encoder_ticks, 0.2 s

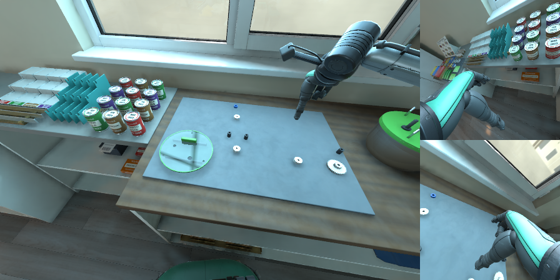R joints 104 70 -86 114 55 -86 75, 553 -326 168, 3 -4 -100, 85 -52 5, 71, tips 16 -12 123, 15 104 124, 6 43 74, -10 40 66, -21 39 60. L joints 13 53 37 135 48 -116 37, 389 428 212, 0 0 -100, -86 -51 0, 96, tips 15 12 123, 21 -106 124, 4 -106 125, -13 -107 122, -28 -104 102. Torso joints 184. Base. Head -4 37. Camera 173 -7 446, 66 -6 -75, -7 -100 2
3230,2839,1074,3343,2672,1066,2903,71,16,-12,123,15,104,124,6,43,74,-10,40,66,-21,39,60,2195,2647,2469,3582,2594,733,2466,96,15,12,123,21,-106,124,4,-106,125,-13,-107,122,-28,-104,102,184,0,0,2048,1998,2465

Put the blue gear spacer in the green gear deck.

3230,2805,1077,3310,2672,1066,2898,56,15,3,124,15,94,125,6,43,75,-10,40,66,-21,39,60,2195,2647,2469,3581,2594,734,2465,96,15,12,123,21,-106,124,4,-106,125,-13,-107,122,-28,-104,102,184,0,0,2048,1997,2465
